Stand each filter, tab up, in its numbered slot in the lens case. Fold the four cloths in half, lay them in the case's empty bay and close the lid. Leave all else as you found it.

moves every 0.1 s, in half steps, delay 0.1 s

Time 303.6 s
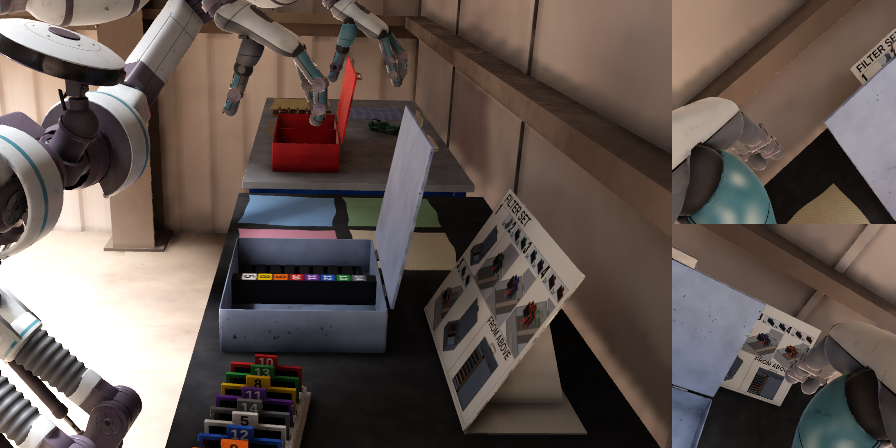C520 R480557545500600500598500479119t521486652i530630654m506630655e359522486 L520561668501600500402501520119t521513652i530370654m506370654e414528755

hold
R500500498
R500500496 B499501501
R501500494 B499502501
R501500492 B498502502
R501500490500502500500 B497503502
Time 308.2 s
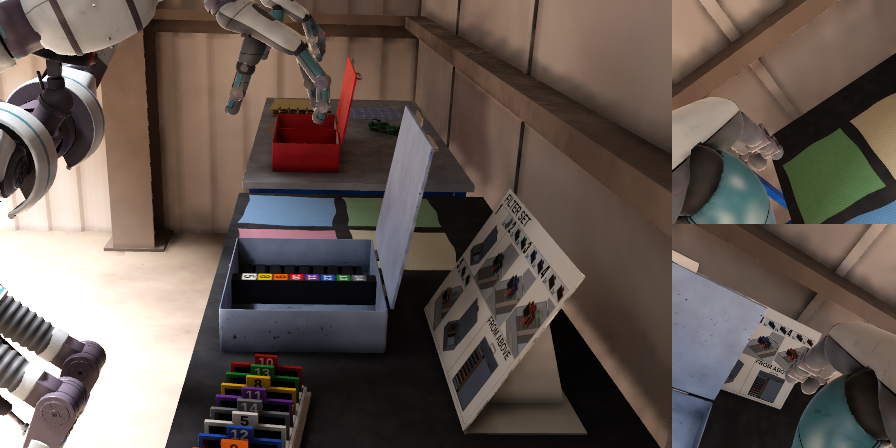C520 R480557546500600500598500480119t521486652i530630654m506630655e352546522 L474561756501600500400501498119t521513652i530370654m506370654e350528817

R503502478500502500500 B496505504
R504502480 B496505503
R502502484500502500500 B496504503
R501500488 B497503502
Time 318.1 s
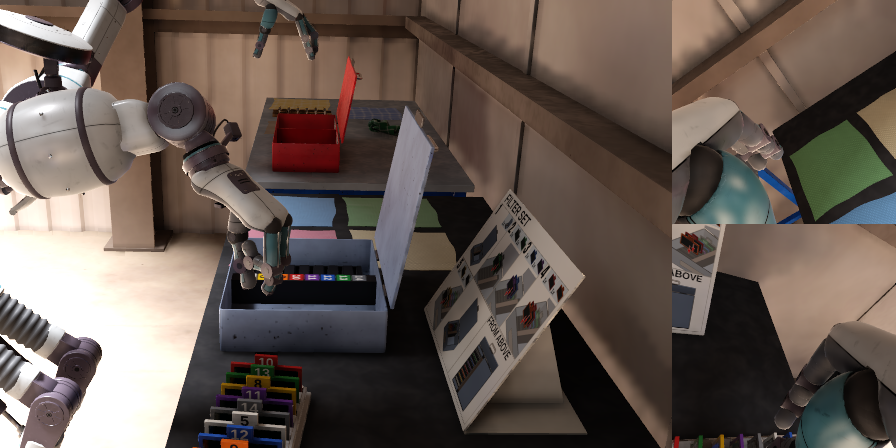C520 R477610495500600500581500441003t521541654i524574655m509554593e343582511 L470561762501600500400501496119t521513652i530370654m506370654e346528821

R501508494500502500500
R499508494500504500500
R499510494
R501510494500504500500
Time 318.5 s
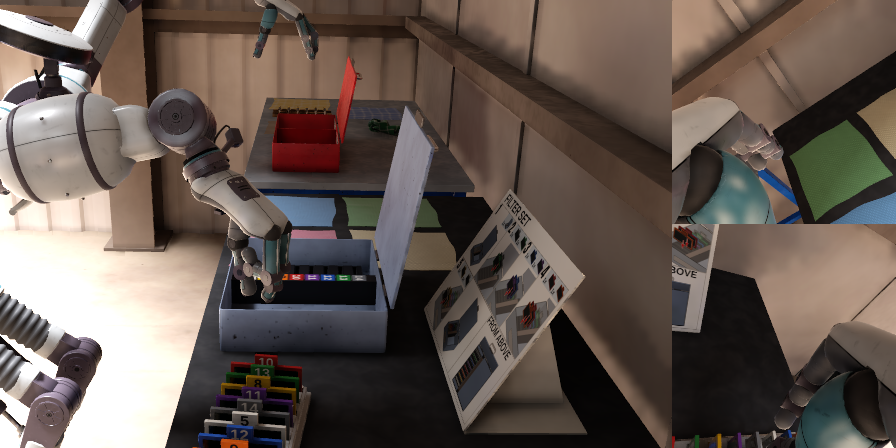C520 R477612493500600500579500439003t521541654i524574655m509554593e343583510 L470561762501600500400501496119t521513652i530370654m506370654e346528821

R501510492
R501508492500504500500
R499508494
R498508496500502500500
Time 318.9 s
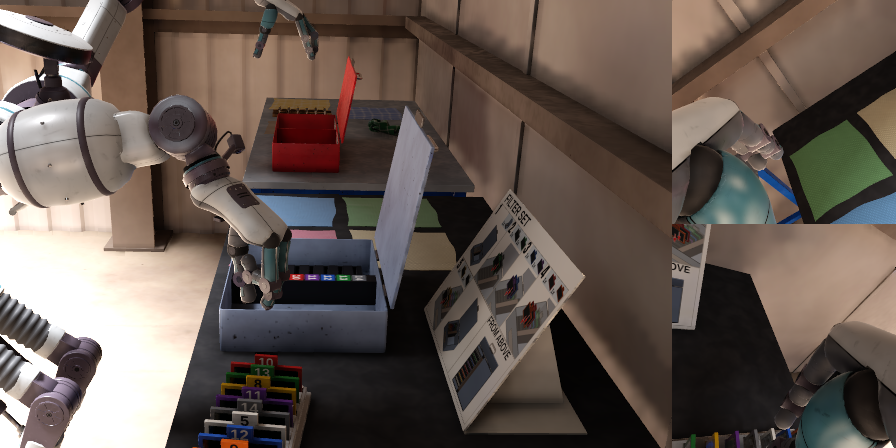C520 R477614491500600500577500437003t521541654i524574655m509554593e344584510 L470561762501600500400501496119t521513652i530370654m506370654e346528821

hold
hold
hold
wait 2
R501508494500514498500
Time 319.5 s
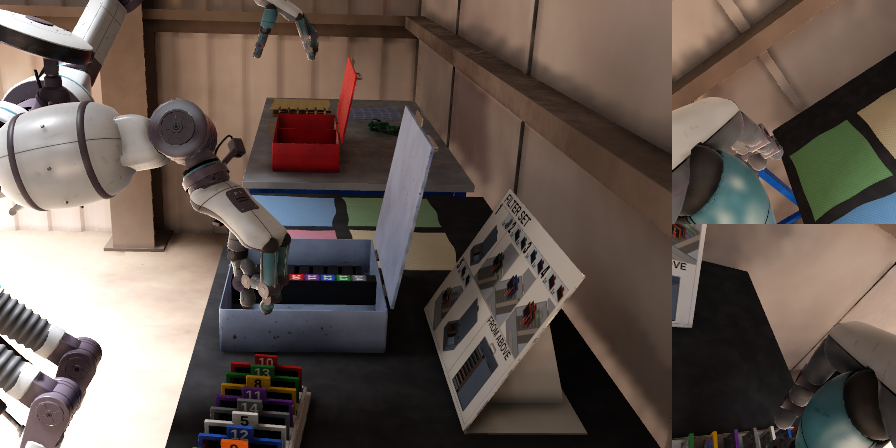C520 R477615491500600500577500436003t521541654i524574655m509554593e343584510 L470561762501600500400501496119t521513652i530370654m506370654e346528821

R501518492500526498500
R501524490498530500500e510494503
R501522490498530500500
R499524490498530500500
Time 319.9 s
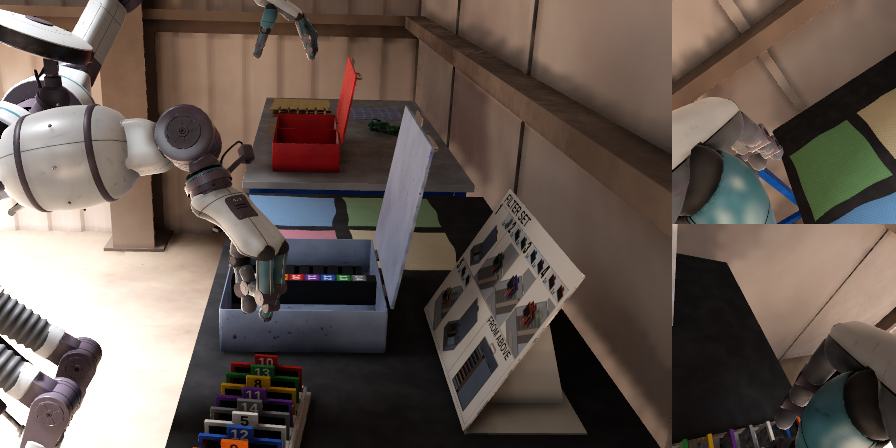C520 R477618489501600499565499424003t521541654i524574655m509554593e345583511 L470562762501600500400501496119t521513652i530370654m506370654e346528821

R499522492500530500500
R499522492500530500500
R501522490498530500500
R499524490498530500500
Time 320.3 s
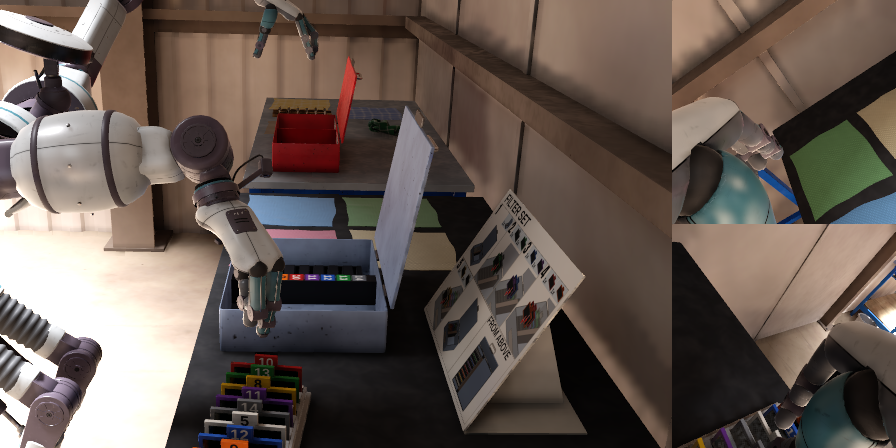C520 R477623488501600499547499412003t521541654i524574655m509554593e348578512 L470561762501600501400501496119t521513652i530370654m506370654e346528821

R499522490498532500500
R501522490498532500500
R501522492498530500500
R499522492500530500500
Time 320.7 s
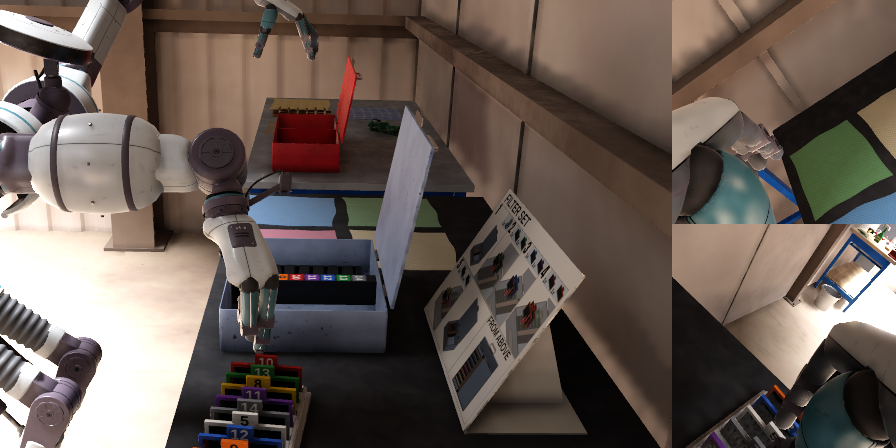C520 R477627485501600498526497403003t521541654i524574655m509554593e353573515 L470561762501600501400501496119t521513652i530370654m506370654e346528821

R499522490500530500500
R499524490500530502500
R501522490498530502500
R501522490498530500500e537490515
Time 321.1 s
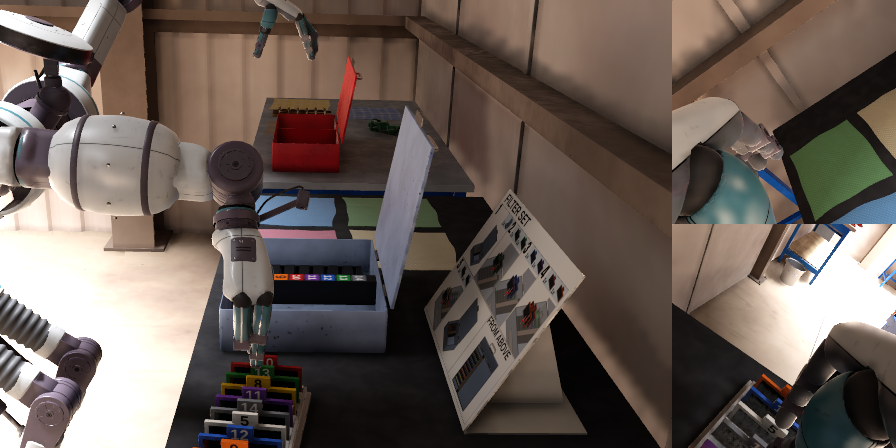C520 R477632483501600497504497400003t521541654i524574655m509554593e360569518 L470561762501600501400501496119t521513652i530370654m506370654e346528821

R501522490498530500500e535494514
R499522490500530500500
R499520492500528500500
R499512494498518500500
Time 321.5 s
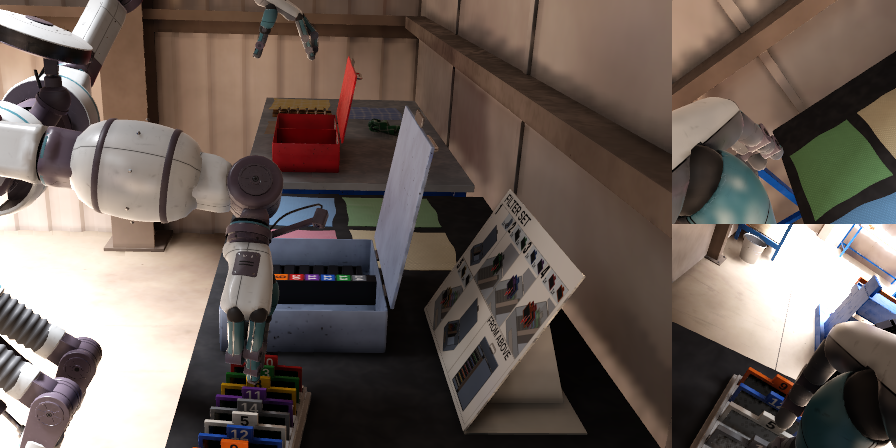C520 R477637481501600496482497402003t521541654i524574655m509554593e367568521 L470561762501600501400501496119t521513652i530370654m506370654e346528821

R500504498
hold
hold
hold
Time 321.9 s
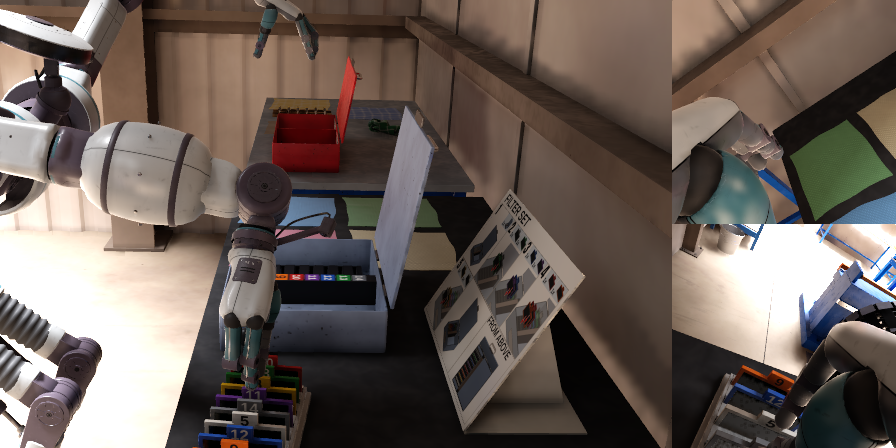C520 R477638481500600496477496403003t521541654i524574655m509554593e369568521 L470561762501600500400501496119t521513652i530370654m506370654e346528821

hold
hold
R498504498
R496508498
R496512498502500502500
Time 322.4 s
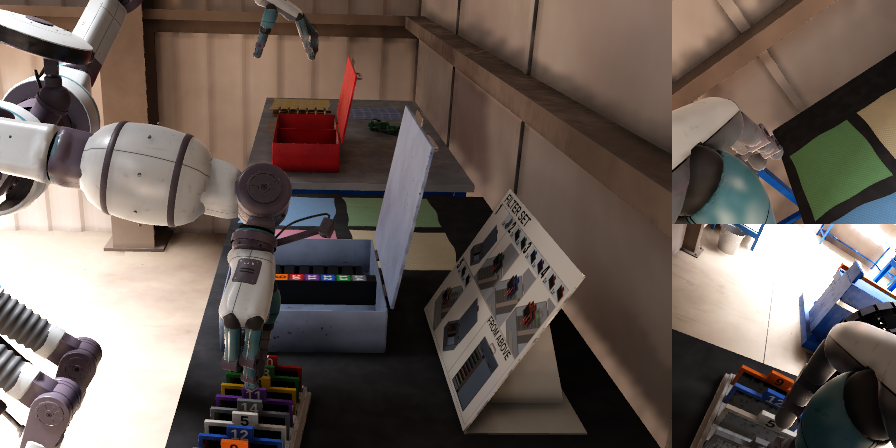C520 R476638481500600495477496403003t521541654i524574655m509554593e368568521 L470561762501600500400501496119t521513652i530370654m506370654e346528821

R496512498
R496512498
R496512498
R496510498
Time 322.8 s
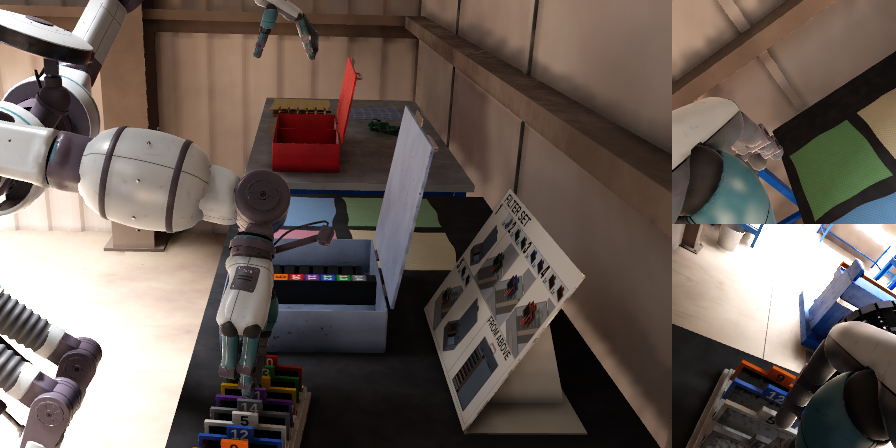C520 R476641480499600496477496403003t521541654i524574655m509554593e368569521 L470562762501600500400501496119t521513652i530370654m506370654e346528821

R496510498
R498510498
R500510498
R500508500
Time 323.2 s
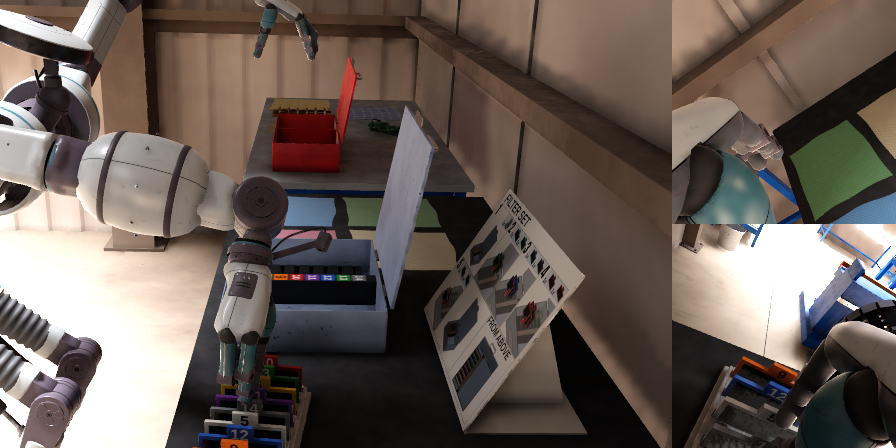C520 R475643480499600496477496403003t521541654i524574655m509554593e368569521 L470561762501600500400501496119t521513652i530370654m506370654e346528821

R498508500
R498508500
R500508500
R500508500
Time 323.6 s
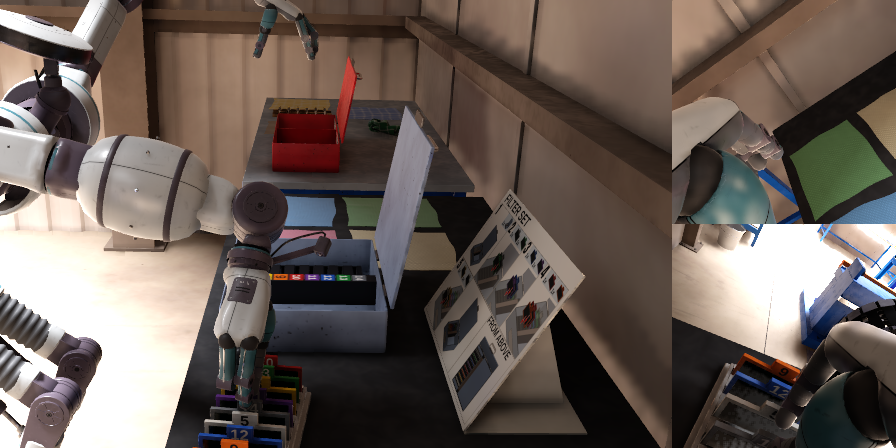C520 R475645480499600496477496403003t521541654i524574655m509554593e368570520 L470561762501600500400501496119t521513652i530370654m506370654e346528821

R500508500
R500510500
R500510500
R500510500
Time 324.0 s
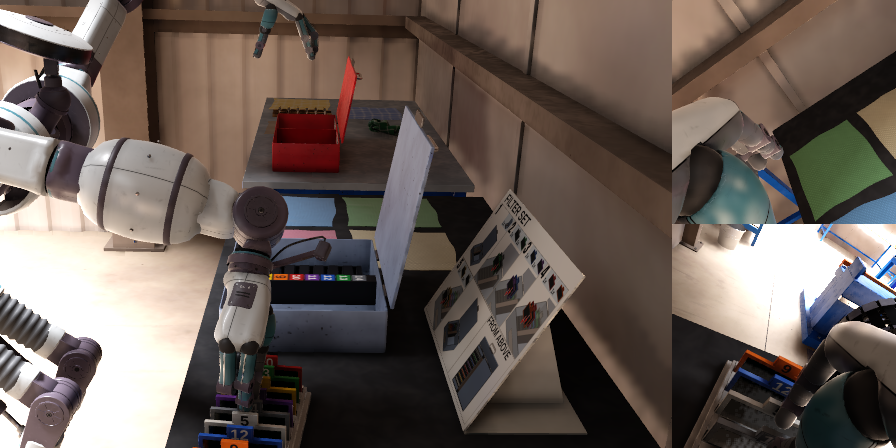C520 R475647480499600496477496403003t521541654i524574655m509554593e368570520 L470561762501600500400501496119t521513652i530370654m506370654e346528821

R500508500
R500506500
hold
hold
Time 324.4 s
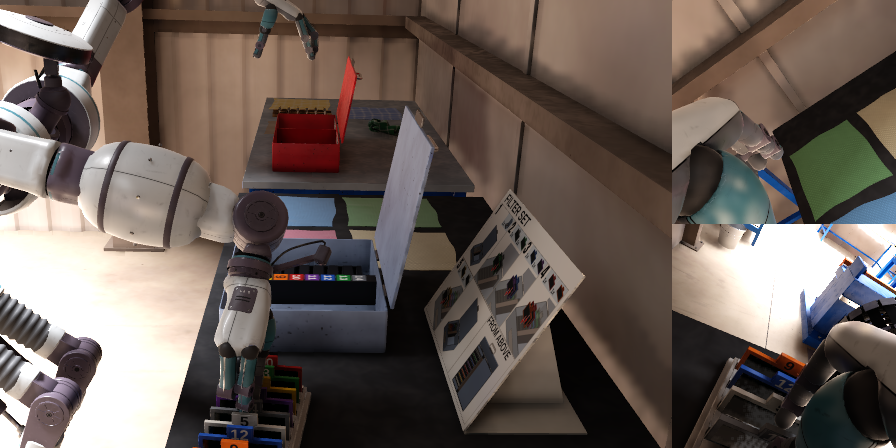C520 R475648480499600496477496403003t521541654i524574655m509554593e369571520 L470561762501600500400501496119t521513652i530370654m506370654e346528821

Rt500502500
Rt500505500i500496500
Rt500506500i500495500
Rt500506500i501495500
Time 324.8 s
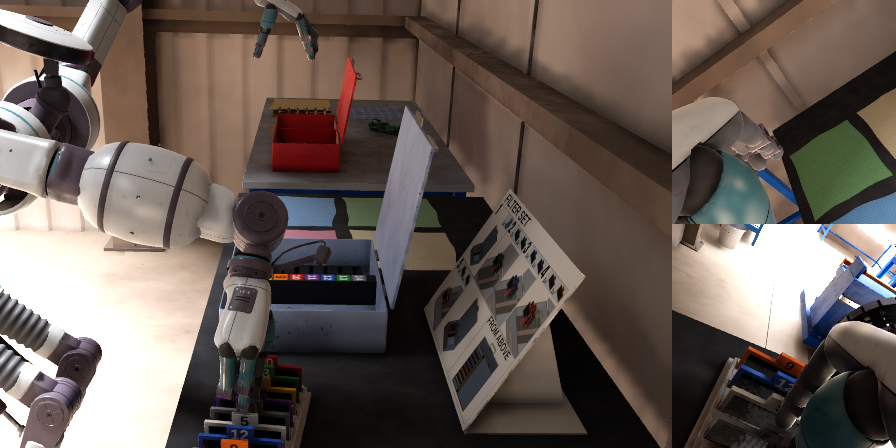C520 R475648480499600496477496403000t521544654i524573655m509554593e369571520 L470561762501600500400501496119t521513652i530370654m506370654e346528821

Rt500506500i501495500
Rt500504499i500496499
Rt501510496i502489496m500500497
Rt502516493i503483493m500499496
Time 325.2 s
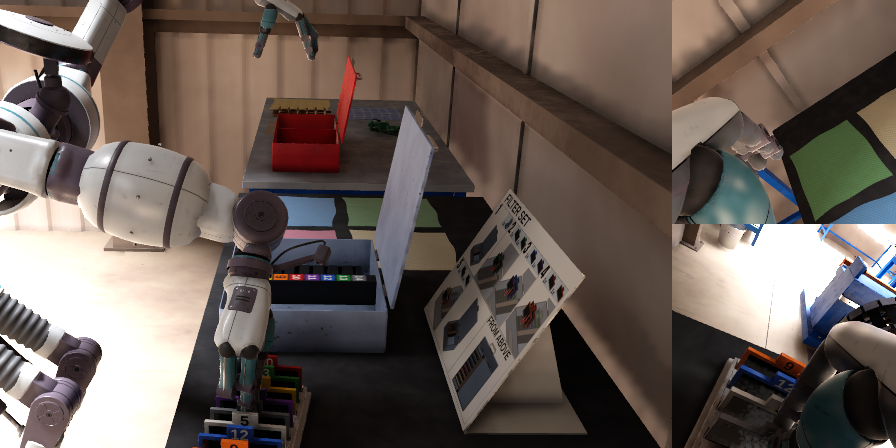C520 R475648480499600496477496403000t521548654i524569655m509554592e369571520 L470561762501600500400501496119t521513652i530370654m506370654e346528821

Rt502517493i503483493m500500496
R500500500t502518494i503483494m500500496
Rm500500496
Rm500500496
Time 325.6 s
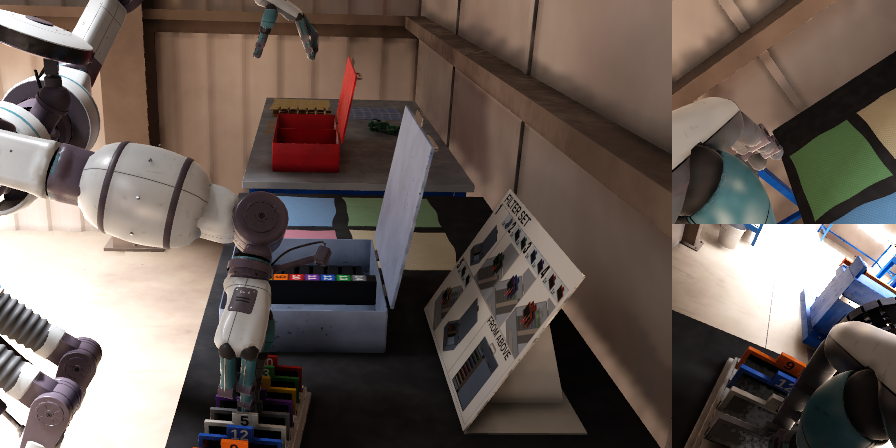C520 R475648480499600496477496403000t522548653i525569655m509554586e369571520 L470561762501600500400501496119t521513652i530370654m506370654e346528821

Ri502483493m500500496
hold
Rm500500496
hold
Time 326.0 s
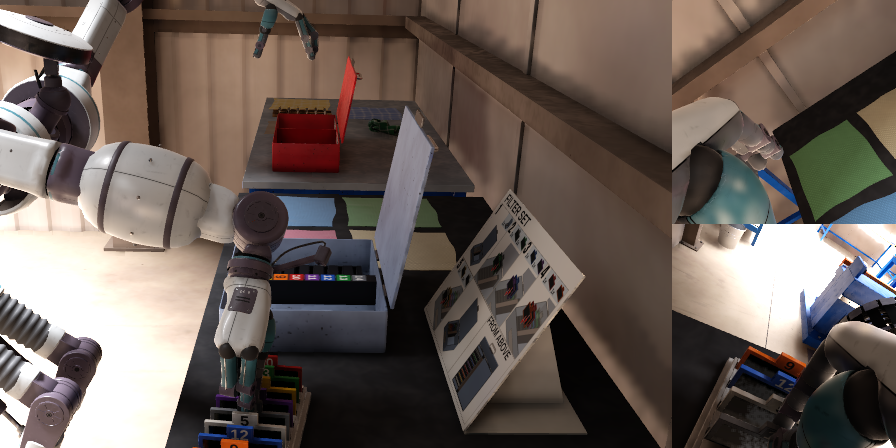C520 R475648480499600496477496403000t521548653i525569655m509554582e369571520 L470561762501600500400501496119t521513652i530370654m506370654e346528821

R500496500
R500488500m500501498
R500482500
R500480500
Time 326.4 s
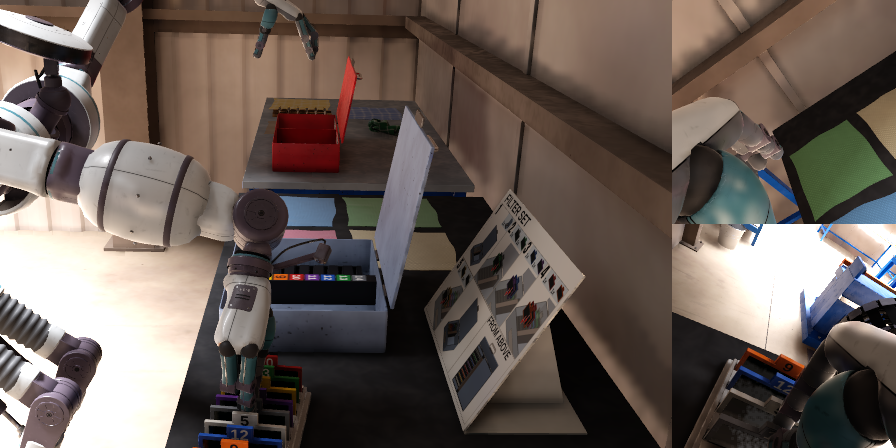C520 R475646480499600496477496403000t521548653i525569655m509555579e368570520 L470561762501600500400501496119t521513652i530370654m506370654e346528821

R500480500
R500480500e498502498
R500480500
R500482500
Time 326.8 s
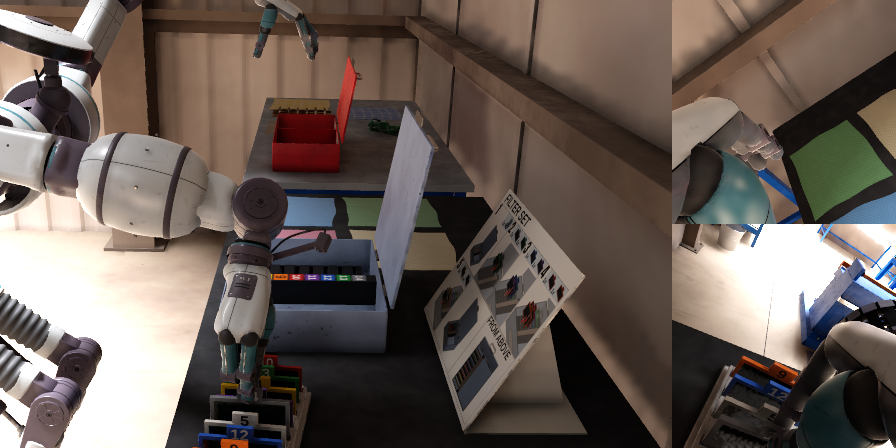C520 R475642480499600496477496403000t521548653i525569655m509555579e368570520 L470561762501600500400501496119t521513652i530370654m506370654e346528821

R500480500
R500478500
R500470500
R500460500
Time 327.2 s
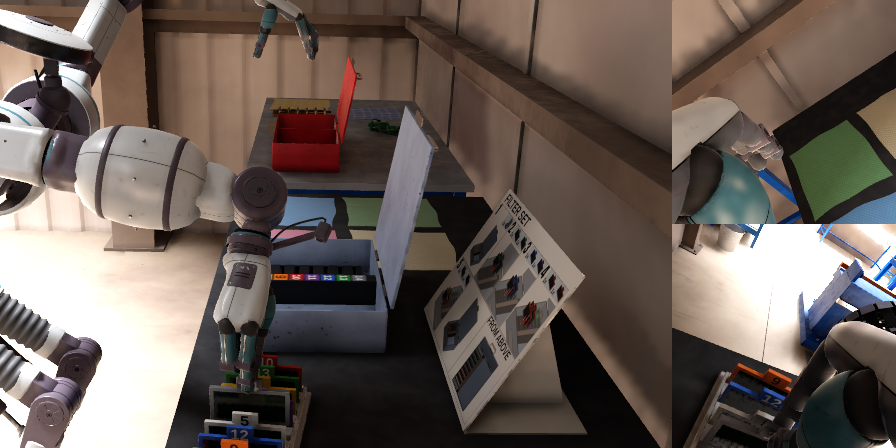C520 R475637480499600496477496403000t521548653i525569655m509555579e367568521 L470562762501600500400501496119t521513652i530370654m506370654e346528821

R500450500
R500448500
R500454500
R500464500
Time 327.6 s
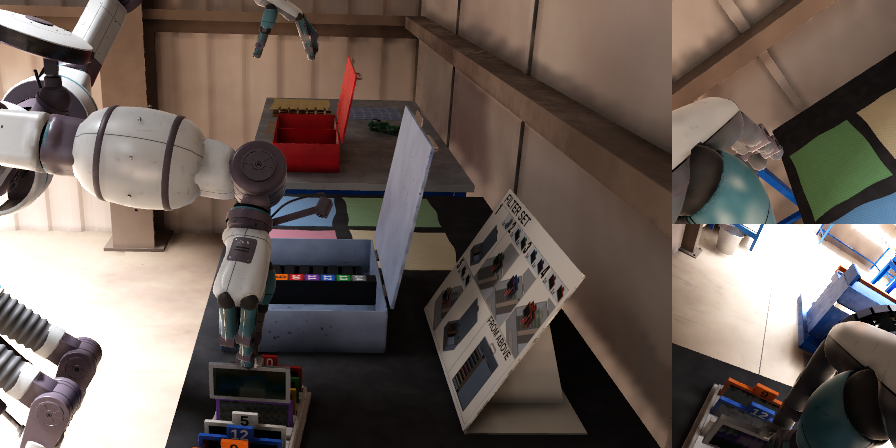C520 R475627480500600496477496403000t521548653i525569655m509555579e367564522 L470561762501600500400501496119t521513652i530370654m506370654e346528821

R500478500
hold
hold
R502500502
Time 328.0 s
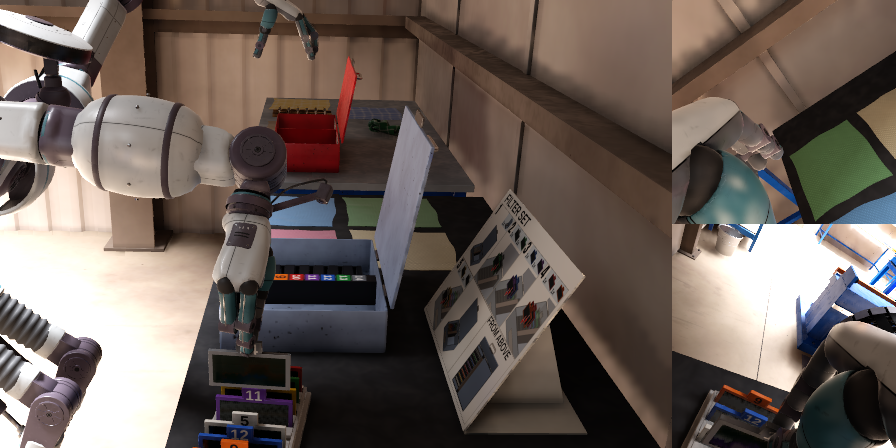C520 R475625480499600496477496403000t521548653i525569655m509555579e367563522 L470561762501600500400501496119t521513652i530370654m506370654e346528821

R504498515500496500500
R507498529500490500500
R509498545498486500500e491504495
R511498558498482500500
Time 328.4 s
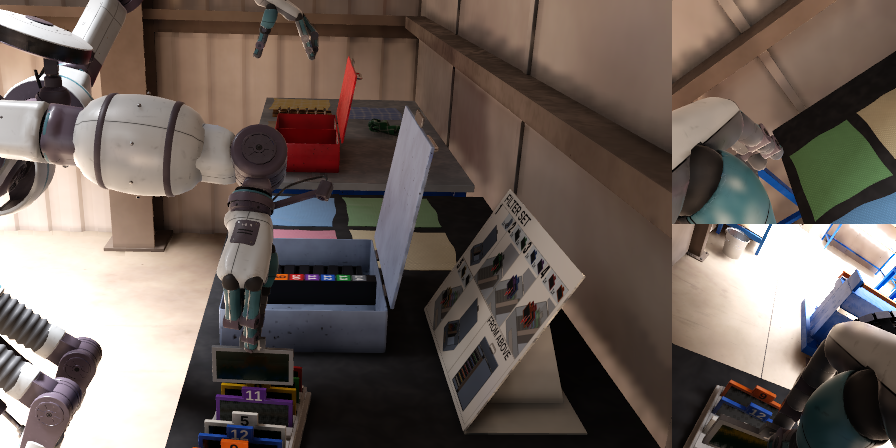C520 R476624485500600496483496402000t521548653i525569655m509555579e366563522 L470561762501600500400501496119t521513652i530370654m506370654e346528821

R516500570500476500500
R518498581500474500500
R517498589500472498500
R519496593500470498500e494496499
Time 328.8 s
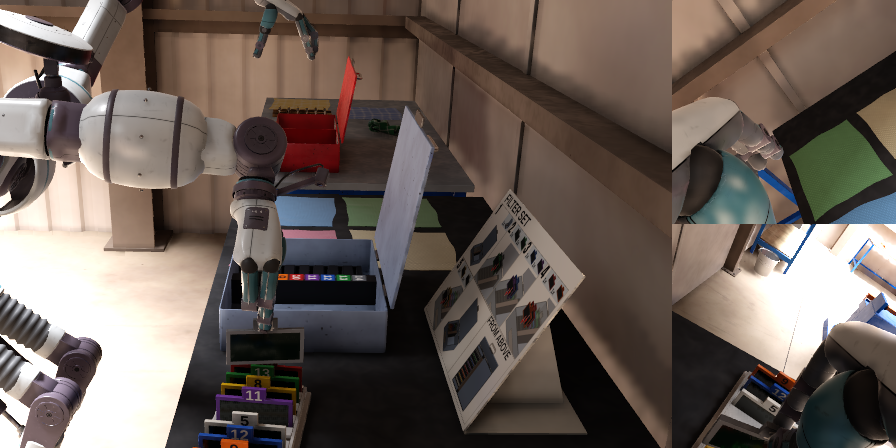C520 R480624501501600495501495400000t521548653i525569655m509555579e364562522 L470561762501600501400501496119t521513652i530370654m506370654e346528821

R519498591500470498500e498498500
R519498591502470500500e503492504
R519500591502470500500e505490507
R521498593500470498500t504518494e507486509
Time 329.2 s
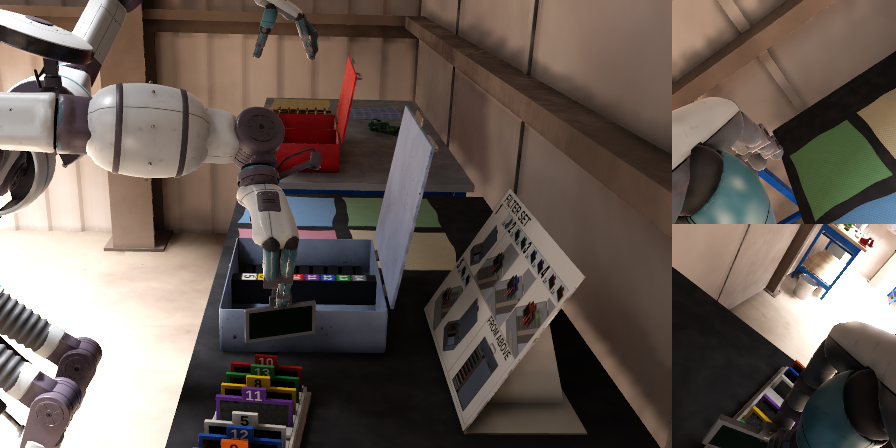C520 R485624520502600495523494403000t521548653i525569655m509555579e365560523 L470561762501600501400501496119t521513652i530370654m506370654e346528821

R521498593500470498500e509488509
R519496593500470500500e511488509
R519498591502470500500
R519498591502470498500
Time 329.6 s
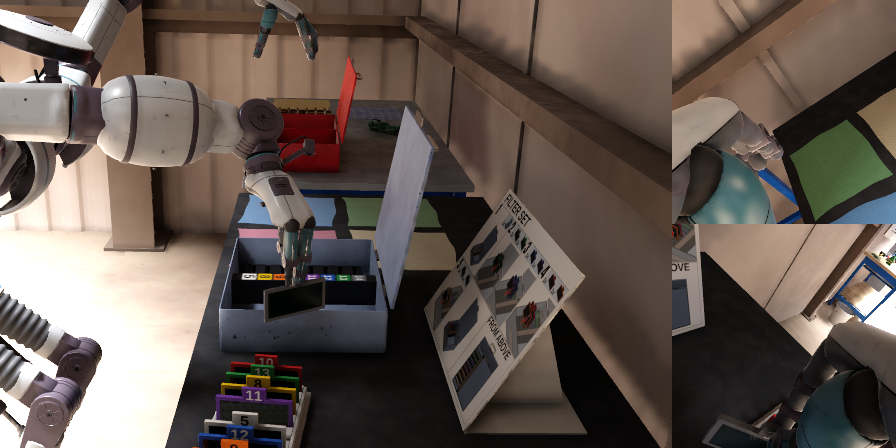C520 R489623537504600494541493409000t522548653i525569655m509555579e367558525 L470561762501600501400501496119t521513652i530370654m506370654e346528821

R519498589502470498500
R519498589500468498500
R520498585500468498500
R520500581500468498500e517496510
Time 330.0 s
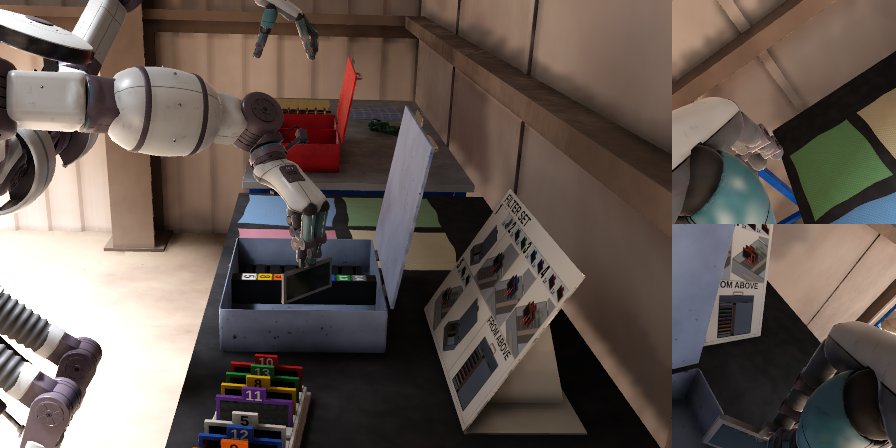C520 R494623558506600495562492422000t522548653i525569655m509555579e371553529 L470561762501600501400501496119t521513652i530370654m506370654e346528821

R519500575500468498500
R518502569500468498500
R520502569502468498500
R522502571502470498500
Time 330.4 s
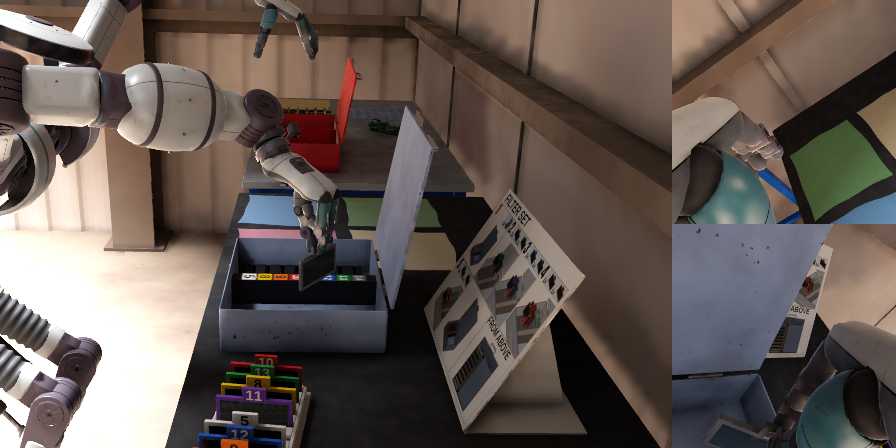C520 R498623571508600495576491436000t522548653i525569655m509555579e374552531 L470561762501600501400501496119t521513652i530370654m506370654e346528821

R523502577500474500500
R526504584500476500500e539490529
R530506588500476498500
R530506588502474498500
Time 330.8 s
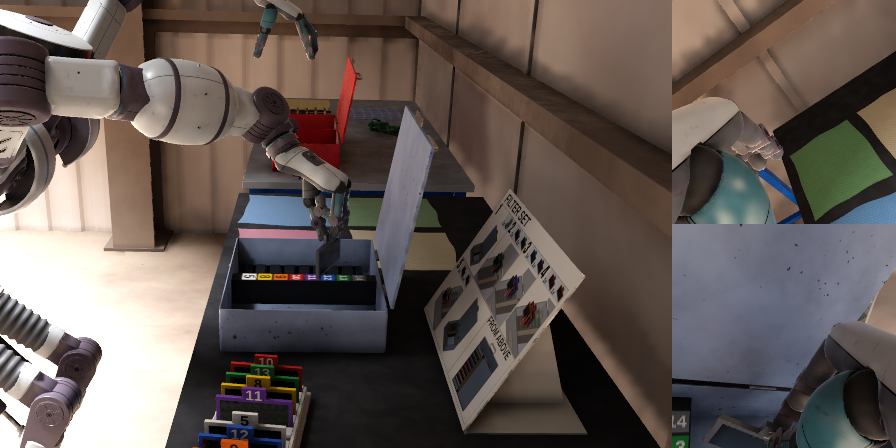C520 R503624588508600497587491452000t522548653i525569655m509555579e381549536 L470561762501600501400501496119t521513652i530370654m506370654e346528821

R530504586500474498500
R532506586500474498500
R532508584500472498500e542500533
R531510578502472498500
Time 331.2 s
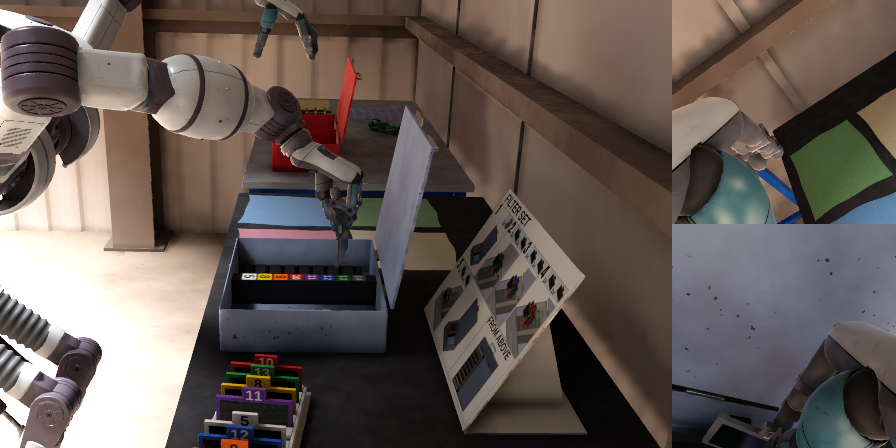C520 R510626609509600498595490472000t522548653i525569655m509555579e392546546 L470561762501600501400501496119t521513652i530370654m506370654e346528821

R528508568502476498500
R523504555502478498500
R517504542500482498500
R513502530500488498500
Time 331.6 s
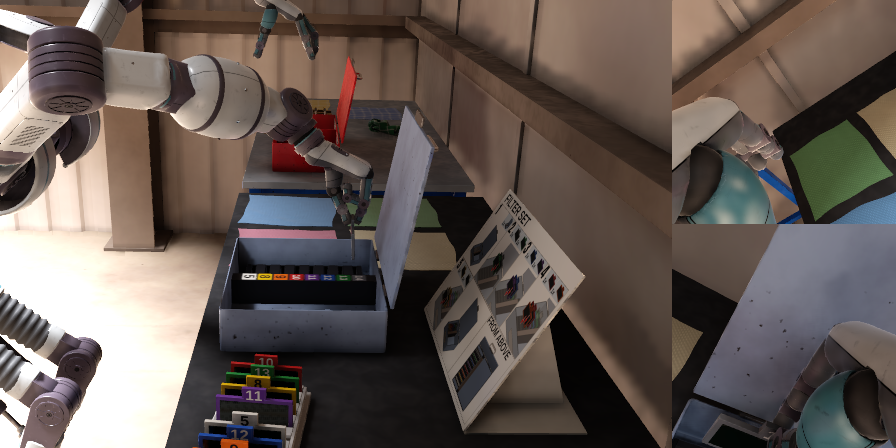C520 R516627621510600499599490487000t522548653i525569655m509555579e398546552 L470562762501600501400501496119t521513652i530370654m506370654e346528821

R508502517
hold
hold
hold
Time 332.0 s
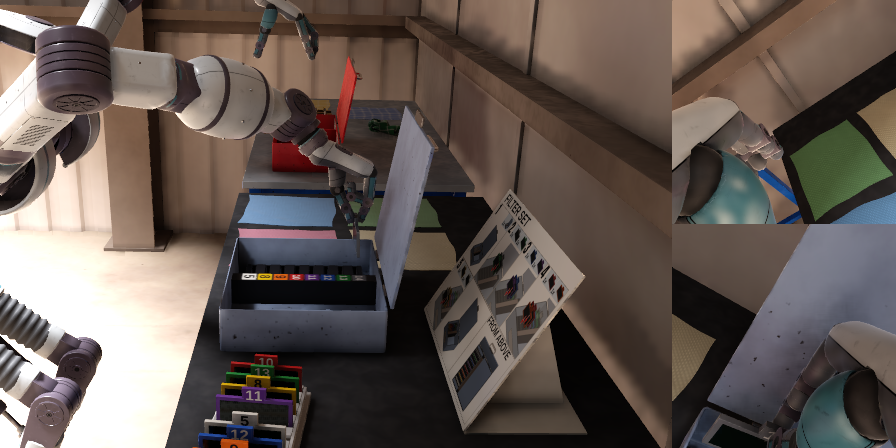C520 R517628624510599500599490490000t522548653i525569655m509555579e399546553 L470562762501600500400501496119t521513652i530370654m506370654e346528821

R500498500
hold
R500500500
R500508500502500500500
R502516500502500498500
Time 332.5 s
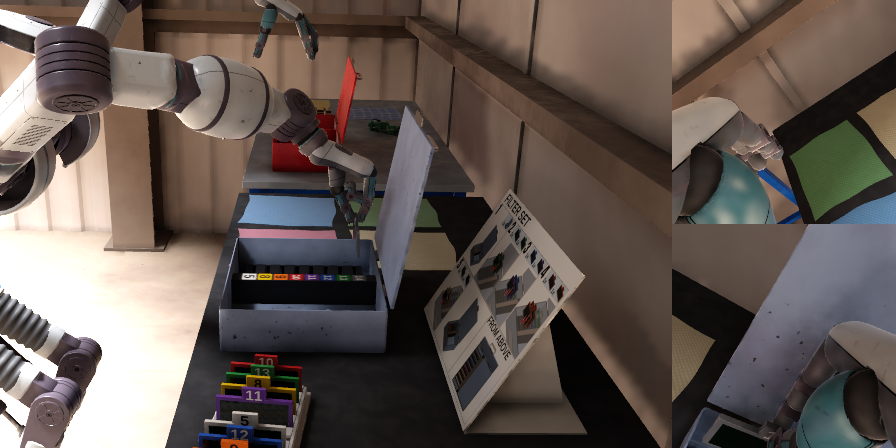C520 R517628624511599500599490490000t522548653i525569655m509555579e399547553 L470561762501600500400501496119t521513652i530370654m506370654e346528821

R502522498502500498500
R502524498502500498500
R502526498e509518495
R500526500502502500500
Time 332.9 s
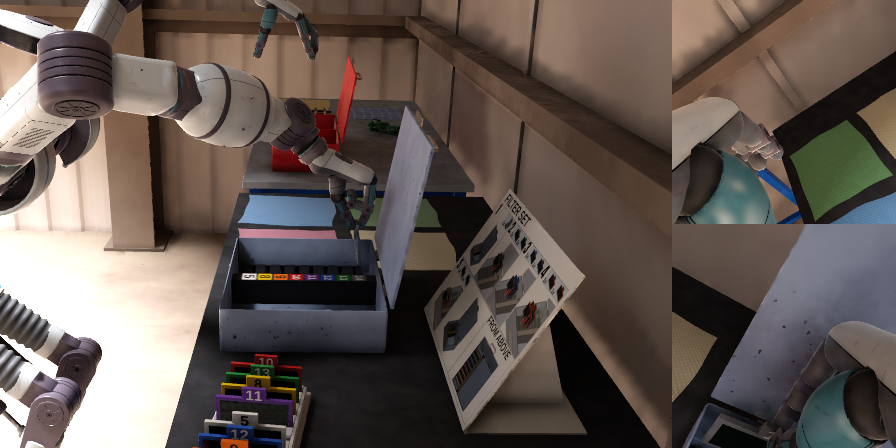C520 R517632624512599501599489489000t522548653i525569655m509555579e400548552 L470561762501600500400501496119t521513652i530370654m506370654e346528821

R500526500
R500524500
R500524500
R500524500
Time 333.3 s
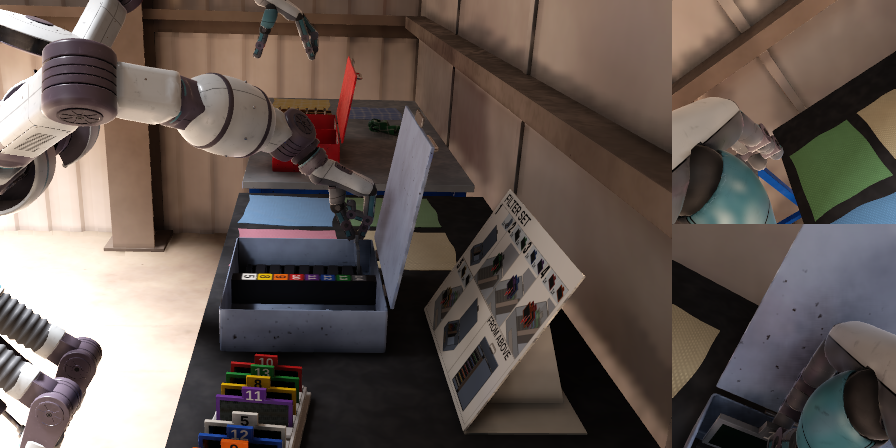C520 R517638623511599502599489489000t522548653i525569655m509555579e402551552 L470561762501600500400501496119t521513652i530370654m506370654e346528821

R500524502
R500520500
R500512500
hold
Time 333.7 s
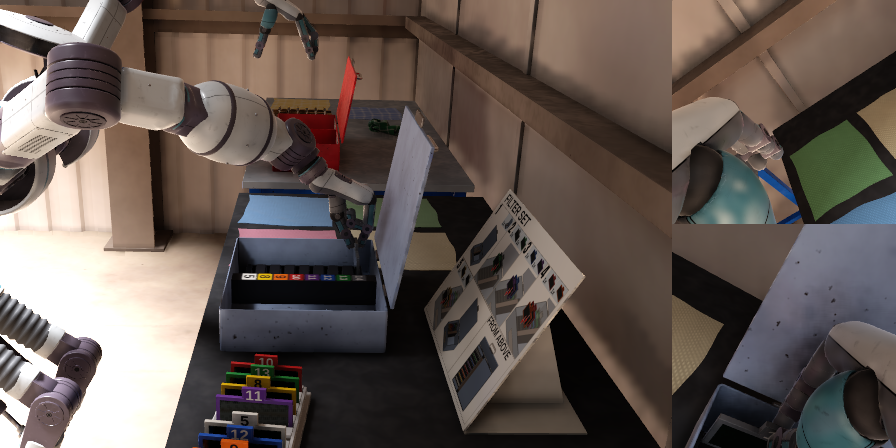C520 R517642624511599502599489489000t522548653i525569655m509555579e403553552 L470562762501600500400501496119t521513652i530370654m506370654e346528821

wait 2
R500500500
R500504500
R500508500
R500510500
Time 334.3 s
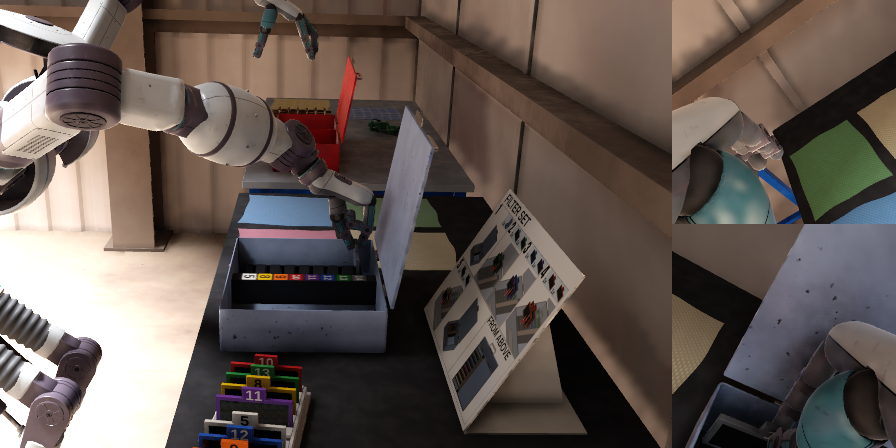C520 R517643624512599502599489489000t522548653i525569655m509555579e403553552 L470561762501600500400501496119t521513652i530370654m506370654e346528821

R500510500
R500510500
R500510500
R500508500
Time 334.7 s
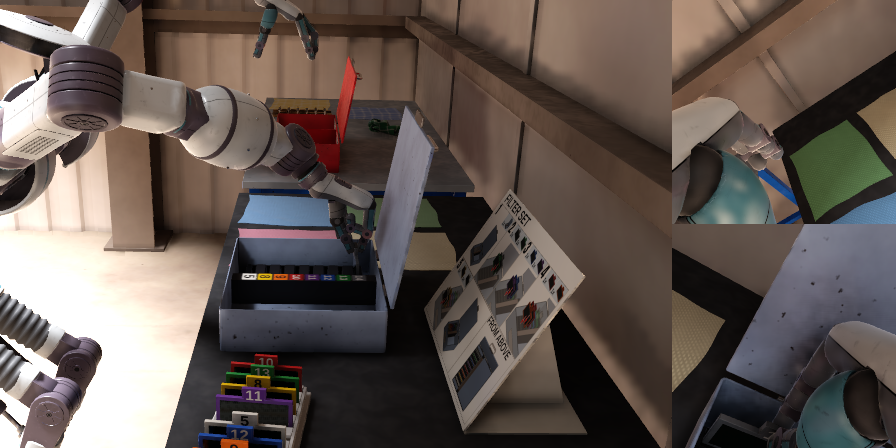C520 R517645624512599502599489489000t522548653i525569655m509555579e404554552 L470561762501600500400501496119t521513652i530370654m506370654e346528821

R500508500
R500508500
R500510500500500502500
R502508500
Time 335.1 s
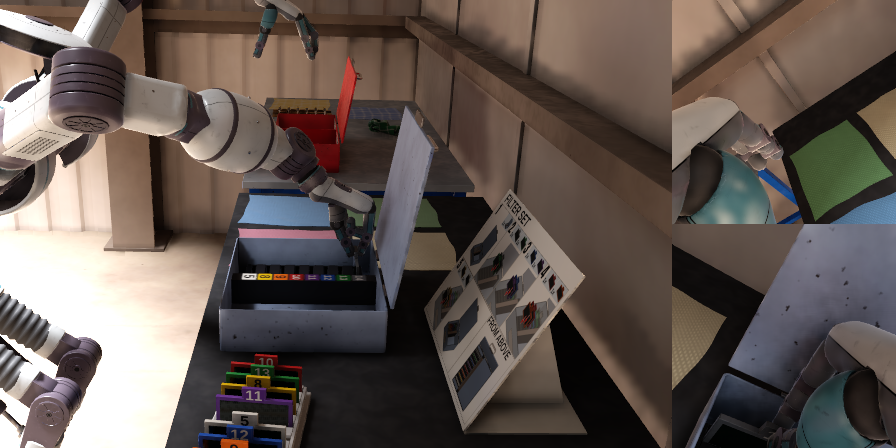C520 R517647624511599502599489488000t522548653i525569655m509555579e405554552 L470561762501600500400501496119t521513652i530370654m506370654e346528821

R502508500
R500508500
R500508500
R500508498
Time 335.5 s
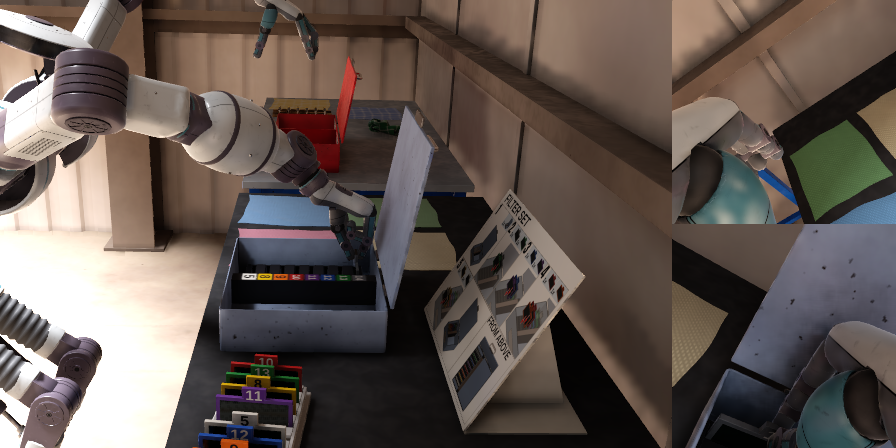C520 R518649624511599502599490489000t522548653i525569655m509555579e405555553 L470561762501600500400501496119t521513652i530370654m506370654e346528821

R500510498
R500510500
R500500500
hold
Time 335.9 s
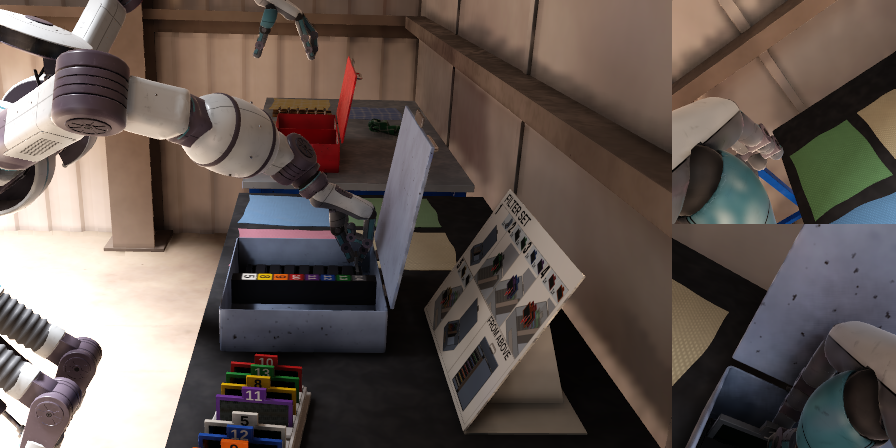C520 R518650624511599502599489489000t521549653i524569655m509555579e406555553 L469561762501600500400501496119t521513652i530370654m506370654e346528821

hold
hold
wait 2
Rt502511497i501490497
Rt500502500i500498500
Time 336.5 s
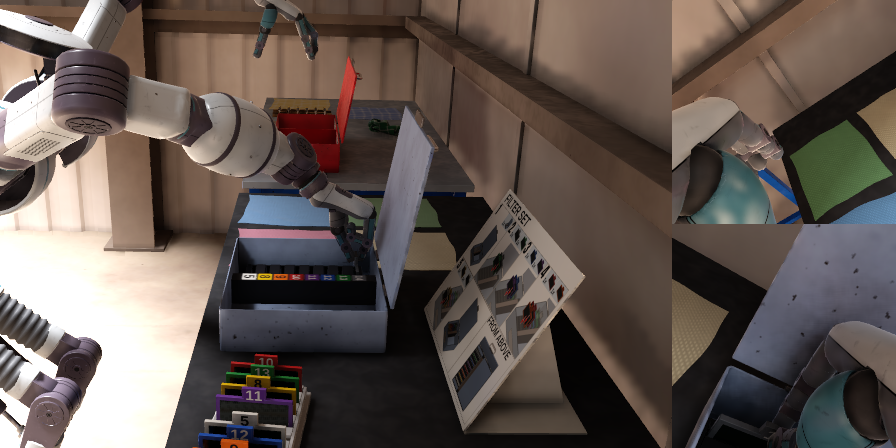C520 R518650623511599502599490489000t522549653i524569655m509555579e406555553 L470561762501600500400501496119t521513652i530370654m506370654e346528821

Rt500499500i500501500
hold
Rt500499499i500500499
Ri500501500
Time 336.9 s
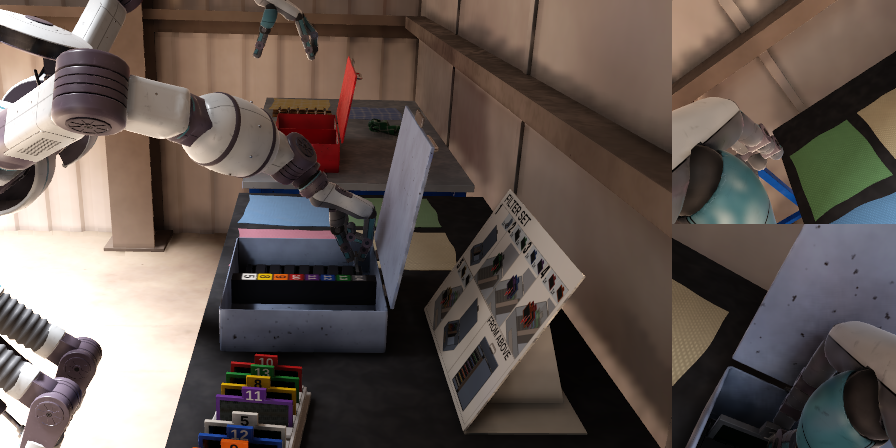C520 R518650624511599502599490489000t521547654i524571655m509555579e406555553 L470561762501600500400501496119t521513652i530370654m506370654e346528821

Rt501496500i500504500
Rt501495500i500505500
Ri499503500m500500502
Rt500498500i499500500
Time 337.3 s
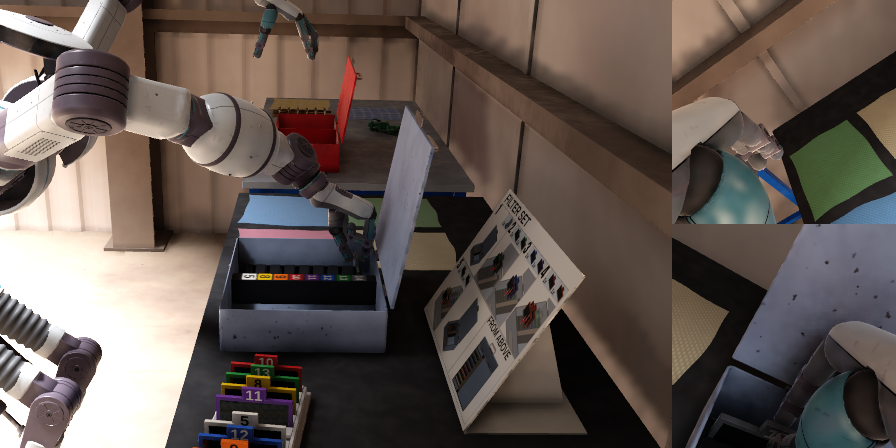C520 R518650623511599502599490489002t522543653i524575655m509555579e406555553 L470561762501600500400501496119t521513652i530370654m506370654e346528821

Rm500499509
Ri500499500m500499506
Rm500497506
Rm500499505
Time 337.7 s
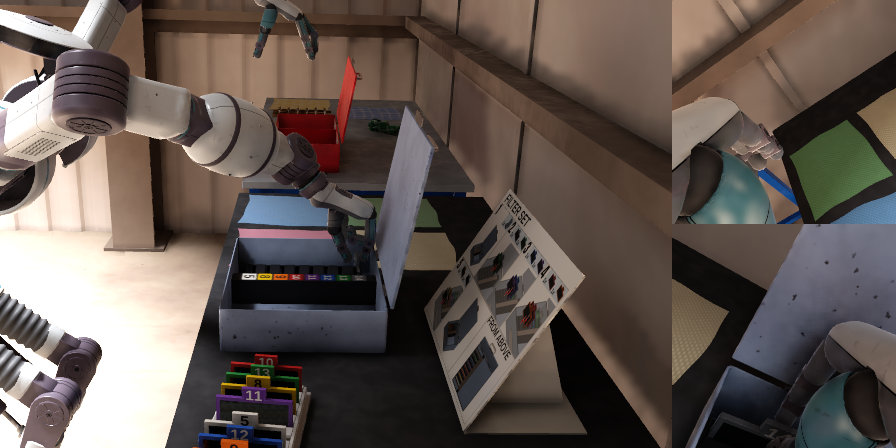C520 R518650623511599502599490489003t522541653i524574655m509554586e406555553 L470561762501600500400501496119t521513652i530370654m506370654e346528821

Rm500499504
R500496500
R498486500m500501502
R498478500
